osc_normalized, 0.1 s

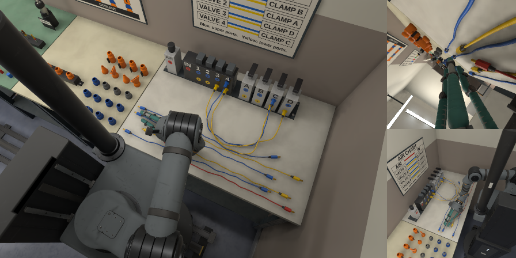R -134 391 43, -88 22 -42, 41 -10 -91, 27. Base. Camera 304 59 979, -22 35 -91, 90 43 -5

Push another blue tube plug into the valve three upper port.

[-0.064, 0.015, -0.029, 0.001, -0.006, 0.002, 0.58, 0.000, 0.000, 0.000]
